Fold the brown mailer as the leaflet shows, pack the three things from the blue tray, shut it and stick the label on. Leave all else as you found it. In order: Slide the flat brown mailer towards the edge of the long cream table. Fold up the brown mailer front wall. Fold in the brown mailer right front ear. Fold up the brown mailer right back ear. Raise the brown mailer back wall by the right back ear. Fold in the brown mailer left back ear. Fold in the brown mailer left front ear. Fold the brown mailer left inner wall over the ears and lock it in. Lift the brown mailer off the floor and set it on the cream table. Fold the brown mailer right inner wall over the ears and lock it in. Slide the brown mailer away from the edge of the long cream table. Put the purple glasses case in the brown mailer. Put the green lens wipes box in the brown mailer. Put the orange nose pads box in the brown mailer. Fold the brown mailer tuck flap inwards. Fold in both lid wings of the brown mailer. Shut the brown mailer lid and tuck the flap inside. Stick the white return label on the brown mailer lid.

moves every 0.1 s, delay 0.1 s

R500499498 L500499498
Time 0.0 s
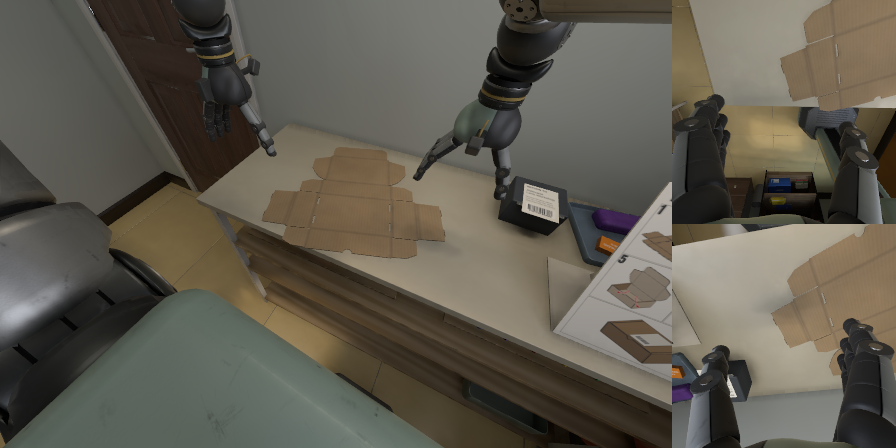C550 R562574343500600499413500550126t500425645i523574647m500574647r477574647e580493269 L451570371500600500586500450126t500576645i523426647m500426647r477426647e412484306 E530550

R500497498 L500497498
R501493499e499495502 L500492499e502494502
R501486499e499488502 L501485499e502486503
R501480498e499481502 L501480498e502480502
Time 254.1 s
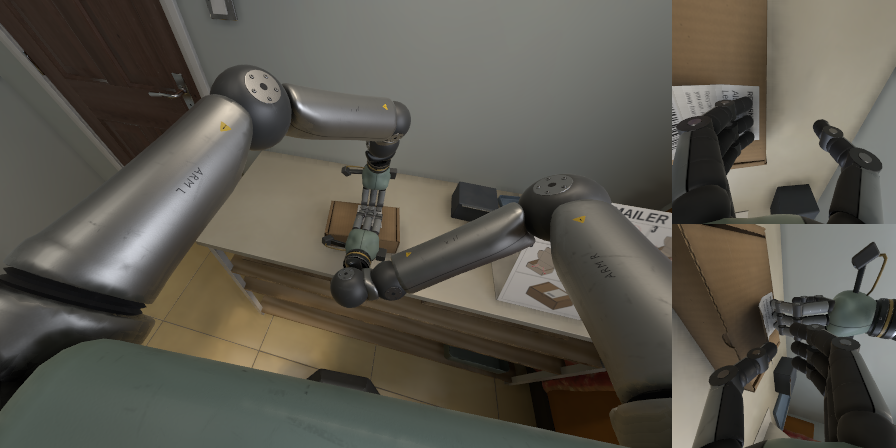C552 R524628353527531591505405530015t500483645i523515647m500516647r477516647e583563310 L532635387503597523516477596070t500544645i523457646m500457646r477457646e474536328 E510552

R500499499
R500499499
R499499499
R499499499
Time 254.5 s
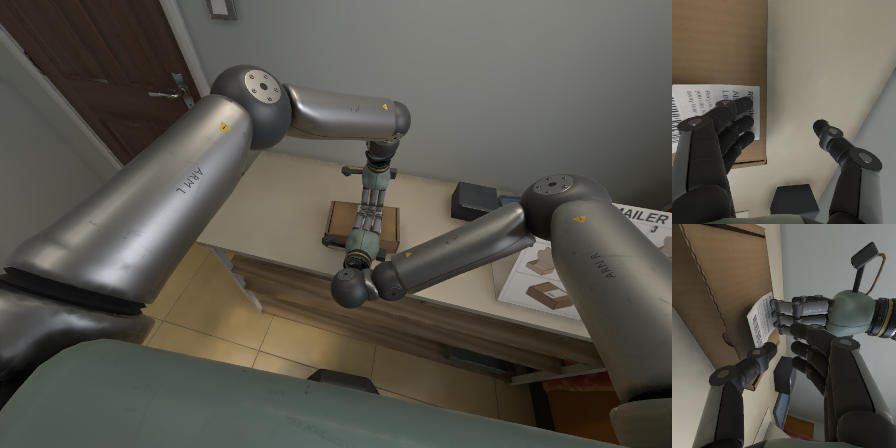C552 R524628352527531591505405530015t500483645i523515647m500516647r477516647e583563310 L532635387503597522516477596070t500544645i523457647m500457647r477457647e474536328 E510552

hold
R500500499
hold
hold
R497513483501494502500t500503500i500497500m500498500r500497500e500500500 L499507500r500499501
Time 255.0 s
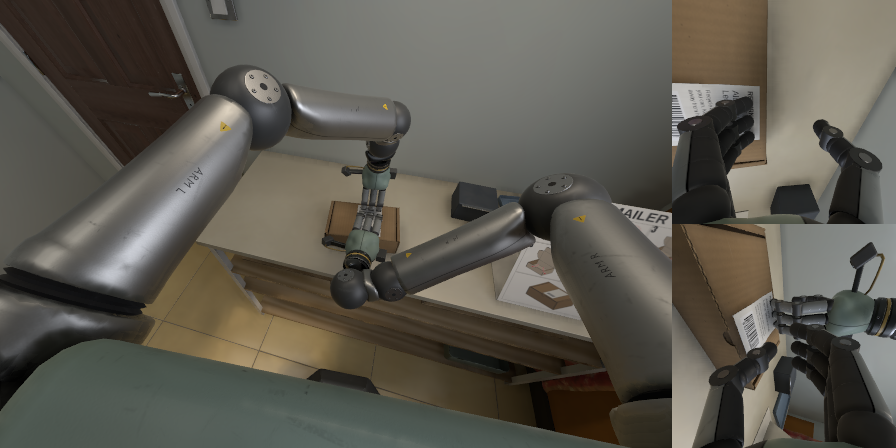C552 R524628352527531591505405530015t500483645i523515647m500516647r477516647e583563310 L532635387503597522516477596070t500544645i523457647m500457647r477457647e474536328 E510552

R496526468501489503500t500505500i500495500m500495500r500495500e493499501 L499506501
R497531474500491502500t500505500i500495500r500495500e492505501 L499505502
R499529489t500505500i500494500m500495500r500495500e494514499 L500505503m500499500
R500527499t500505500i500494500m500495500r500495500e496518497 L500504503r500501500
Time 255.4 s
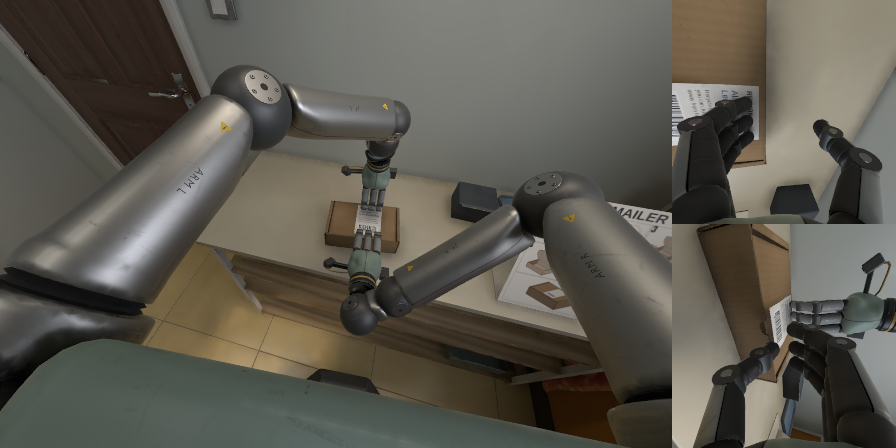C552 R523636343516530594504405530008t500486645i523512647m500512647r477512647e581563311 L532635388503597522516477596071t500544645i523456647m500456647r477456647e474536328 E510552

R500524503t500505500i500494500m500495500r500495500e496514498 L500503503i500501500
R501514506t500505500m500495500r500495500e498506499 L500502504i500502500m500501500
R502507508t500503499i500498499m500499499r500498499e501501500 Lr500503500
Rt500504498i500497499m500497499r500498499e503499500 Li500504500m500502500
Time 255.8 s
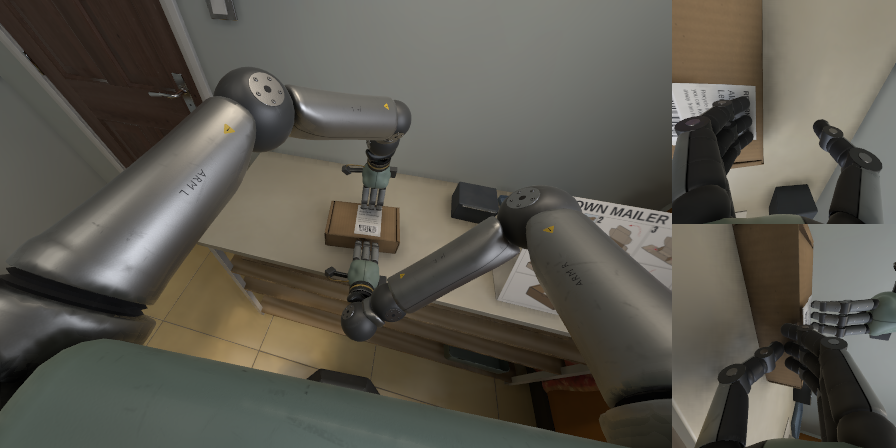C552 R523646344515530594505405530000t500491645i523505647m500507647r477506647e578569310 L532635388503597522516477596072t500544645i523454647m500455647r477455647e475537327 E510552

R500500502t500504498r500498499 L499502501i500504500
Lm500503501r500502500
Li500501500m500503500
L499502499
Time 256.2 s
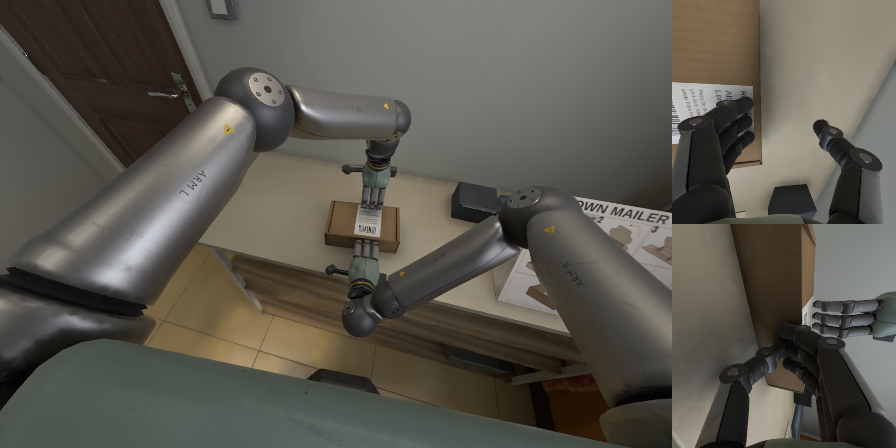C552 R523647345515531594504405530000t500493645i523503646m500507647r477504646e578569309 L532635389503597523516477596072t500544645i523458647m500455646r477457647e475537327 E510552

L498502492i500499500m500504501r500499500
L497502484m500504501r500499500
L496502479
L496502478i500498500m500499500r500498500
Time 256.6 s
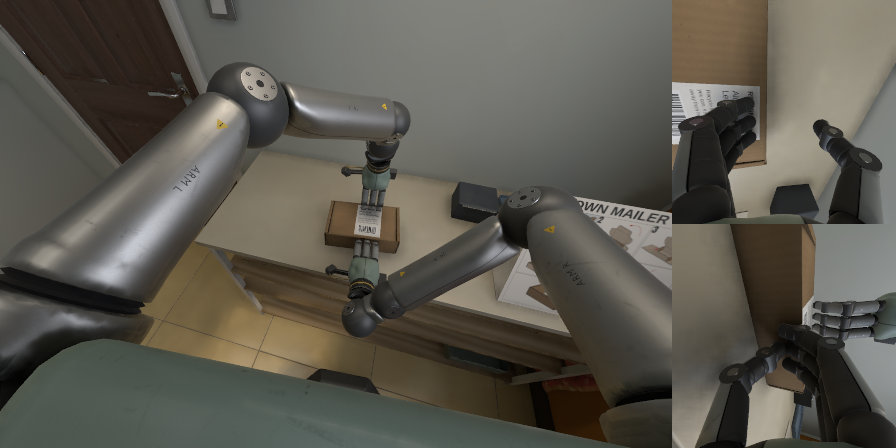C552 R523647345515531594505405531000t500493645i523502646m500507647r477503646e578568309 L531635386503597524516476596066t500544645i523458646m500460647r477459647e472535328 E510552

L496502478m500497500r500497500
L497502478i500497500m500496500
R500499499 L496502479m500496500r500496500
L496502479m500495500
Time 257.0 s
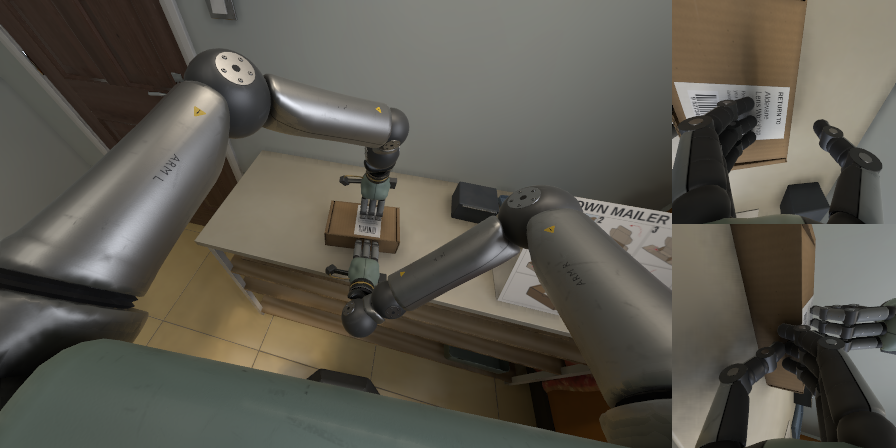C552 R523647345515531594504405530000t500493645i523502646m500507647r477503646e578568309 L530635377504597524515476596066t500544645i523458646m500460647r477459646e467532329 E510552

L496502478i500497501
L496502478m500495500
L496502478r500497501
L497502480i500496500m500496500
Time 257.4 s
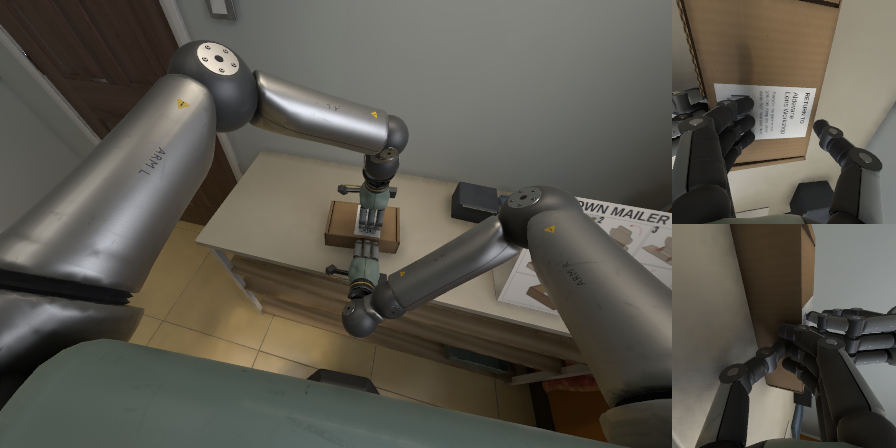C552 R523647345515531594504405530000t500493645i523502646m500507647r477503646e578568309 L529635369504597524515476596069t500544645i523458647m500458647r477457646e463531330 E510552

L498502487
L498501494i500496500
Lr500497500
hold
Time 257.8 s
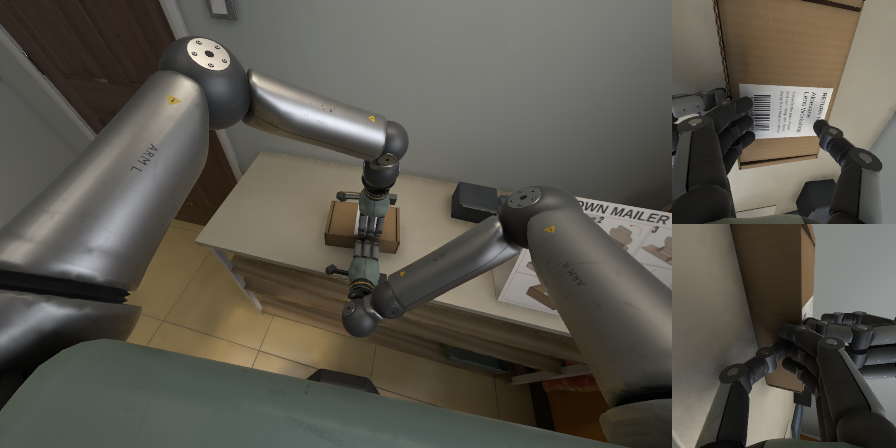C552 R523647345515531594504405530000t500493645i523502646m500507647r477503646e578568309 L528636364504597524515476596071t500544645i523457647m500456646r477457647e462530330 E510552

L499500500m500499500
L500494507
L502487516m500501500
L504488529i500501500m500502500r500501500
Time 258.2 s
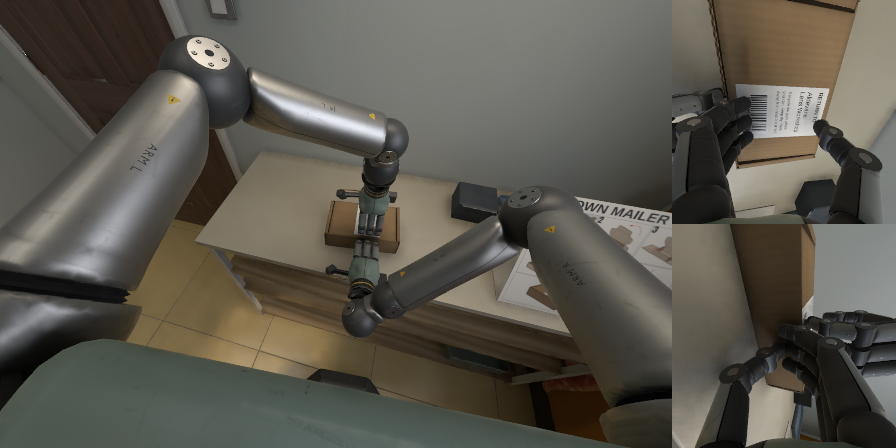C552 R523647345515531594504405530000t500493645i523502646m500507647r477503646e578568309 L528634366504597524515476596072t500544645i523455647m500455646r477455647e462530330 E510552

L506495537i500502500r500502500
L507499542
L506501540i500502500
L504506528
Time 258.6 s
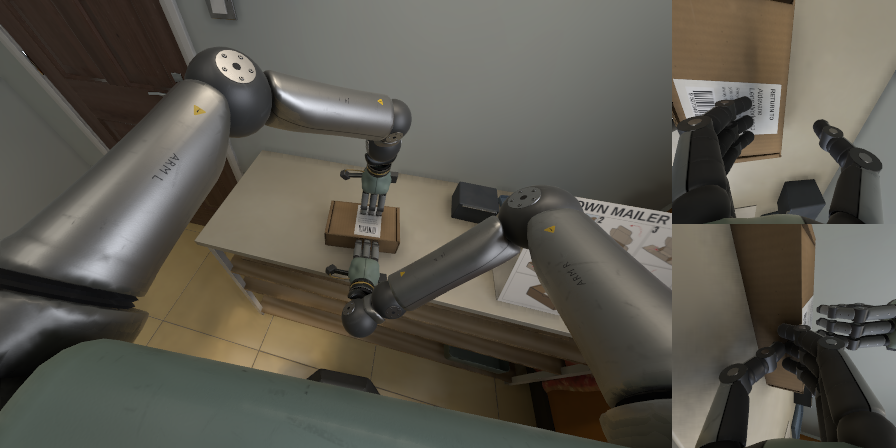C552 R523647345515531594504405531000t500493645i523502646m500507647r477503646e578568309 L531632383503597524516476596070t500544645i523456647m500456646r477456647e468532329 E510552

L502512511
L499509497
L497504488
L496504483
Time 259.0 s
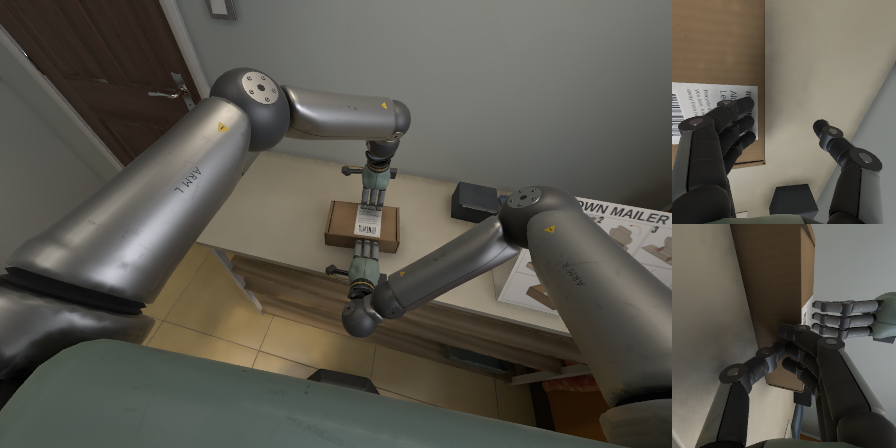C552 R523647345515531594505405530000t500493645i523502646m500507647r477503646e578568309 L532635387503597524516476596068t500544645i523459646m500458646r477459646e473537328 E510552

L496504481i500497500r500497500
L496504481i500496500r500496500
L497504480i500495501m500497501
L497504480m500496501r500495501
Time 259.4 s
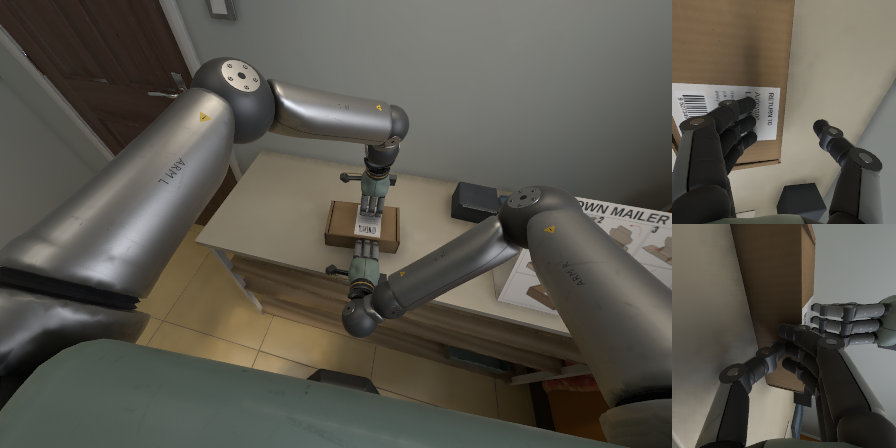C552 R523647345515531594504405530000t500493645i523502646m500507647r477503646e578568309 L530635380504597524516476596067t500544645i523460646m500460646r477460646e469535329 E510552

L497504481i500494501m500495501r500494501
L497505481
L496505480i500493500m500494500r500494500
L496505480i500492500r500494500
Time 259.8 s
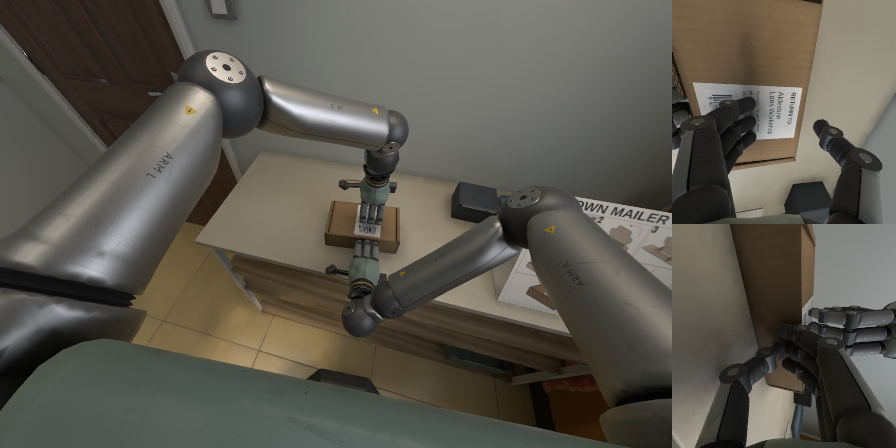C552 R523647345515531594504405530000t500493645i523502646m500507647r477503646e578568309 L530635373504597524515476596067t500544645i523460647m500459647r477459647e465533330 E510552

L496505480m500494500r500493500
L496505480i500492500m500494500e497497500
L497505481e497498500
L498505487
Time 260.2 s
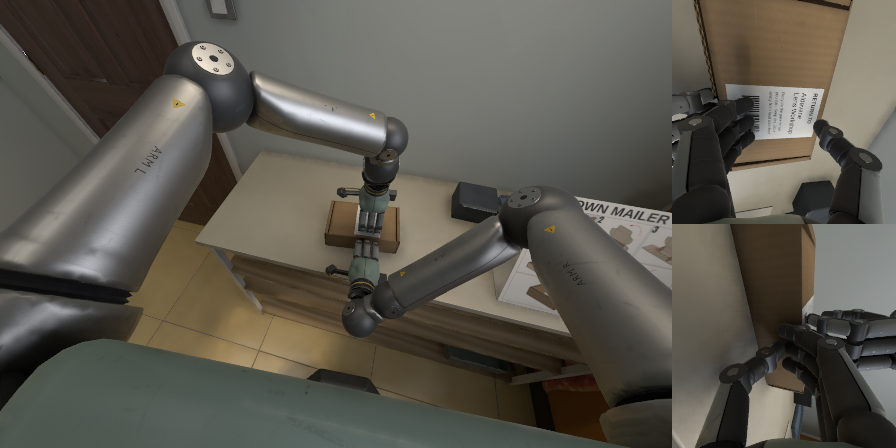C552 R523647345515531594504405530000t500493645i523502646m500507647r477503646e579568309 L528635366504597524515476596069t500544645i523457646m500457646r477457646e463531330 E510552

Lm500495501
Lr500495501
hold
R500499498 L499503497t500502500i500493501m500493501r500494501
R499496490t500497500i500506501m500503500r500506501 L499494497t500506500i500489500m500489500r500489500
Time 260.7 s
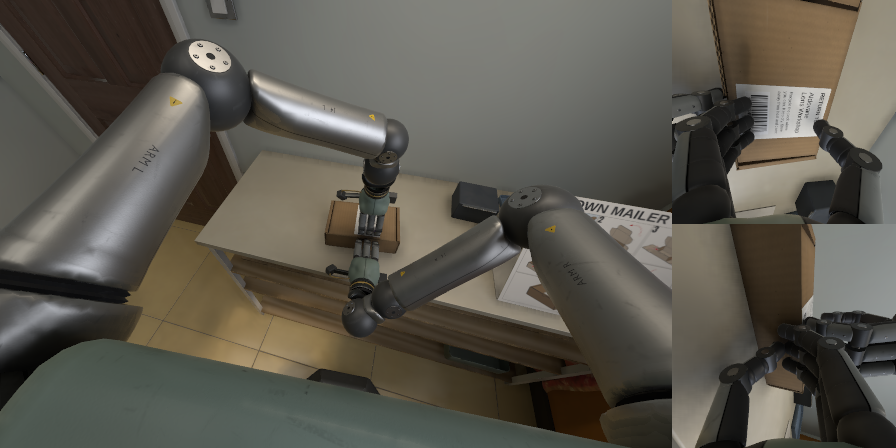C552 R523646345515531594504405530000t500493645i523502646m500507647r477503646e579568309 L528635365504597523515477596070t500544645i523455646m500457647r477457647e462531330 E510552

R502492482t500486500i500517501m500513500r500517501 L498483498t500509500i500485500m500484500r500485500
R516485479t500479501i500521501m500518500r500522501e516491498 L491471503t500509499i500492499m500491499r500491499
R532479480t500481500i500519500m500517500r500519500e532483495 L481466505t500506500i500500499m500499500r500499500
R542477482i500512500r500511500e538476493 L471466508i500504500m500503500r500503500
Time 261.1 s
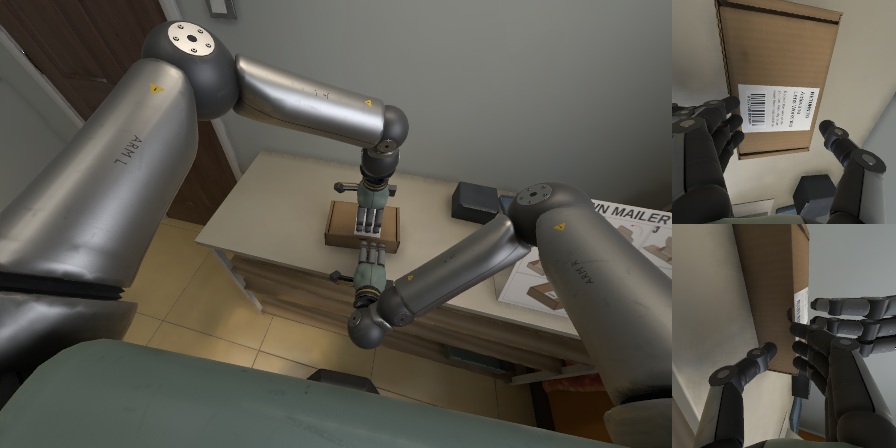C552 R528642338515531594504405531023t500479645i523519647m500520647r477520647e581567309 L525627365504597524516476596091t500552645i523443646m500443647r477443647e459527329 E510552

R543477485e538476490 L464470510m500503500
R544476486500500500500e544477484 L458470513t500501500
R541477486e544482481 L457470512
R525486491e527491488 L459470511
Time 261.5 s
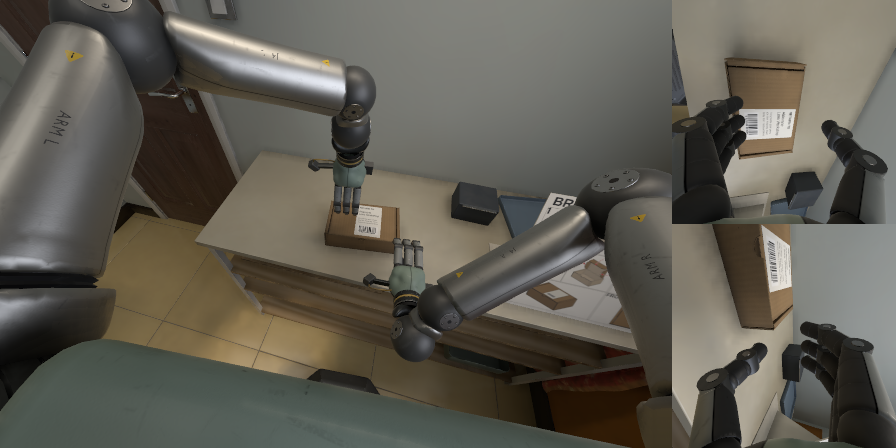C552 R547632332514531594505405531039t500471645i523527647m500528647r477528647e598557304 L509614370504597524516476596090t500554645i523446646m500446647r477446647e444517328 E510552

Re509498495 L462471510
L476483506
L490495502
L499500500500500500500
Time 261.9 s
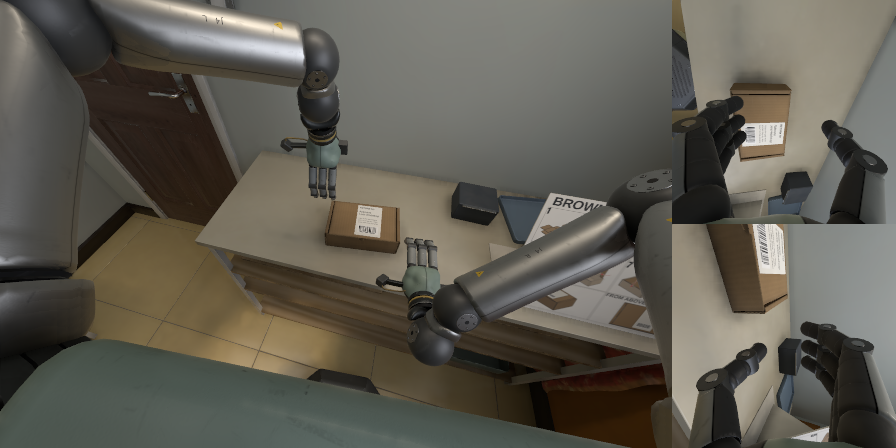C552 R551630330515531594504405531039t500471645i523527647m500528647r477528647e606554301 L497605374504597524516476596090t500555645i523447647m500446647r477446647e432512325 E510552

hold
hold
hold
R499499498
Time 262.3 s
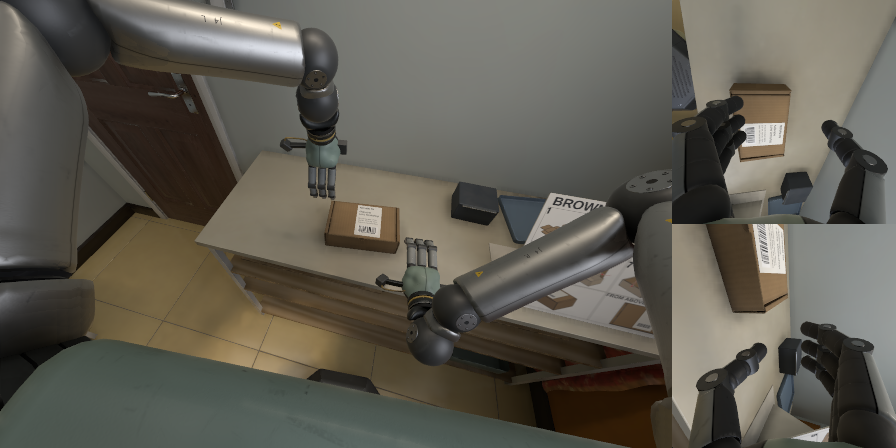C552 R551630330515531594505405531039t500471645i523527647m500528647r477528647e605554301 L497605374504597524516476596090t500555645i523447647m500446647r477446647e431512325 E510552

hold
hold
R500499499
hold
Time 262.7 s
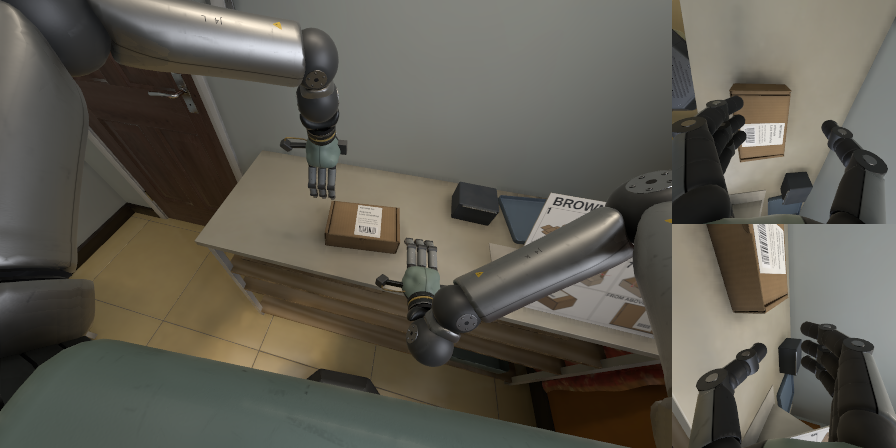C552 R551630330515531594505405531039t500471645i523527647m500528647r477528647e605555301 L497605374504597524516476596090t500555645i523447647m500446647r477446647e431512324 E510552

hold
hold
hold
L500499499
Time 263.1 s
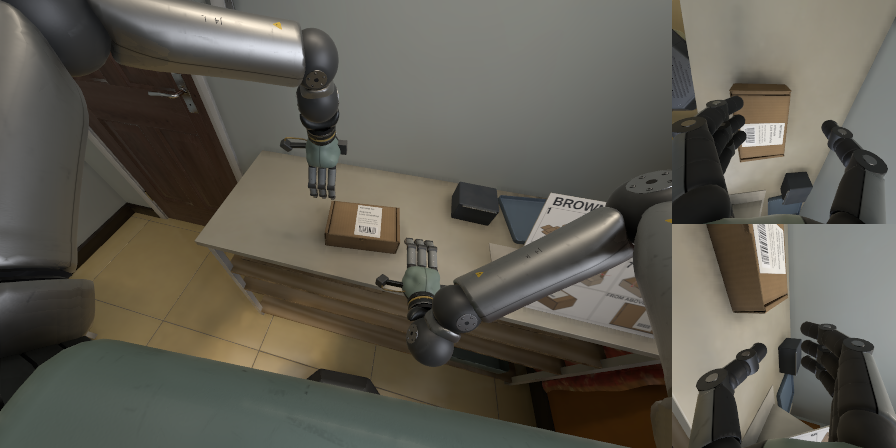C552 R551630330515531594505405531039t500471645i523527647m500528647r477528647e605555301 L497605374504597524516476596090t500555645i523447647m500446647r477446647e431512325 E510552

done
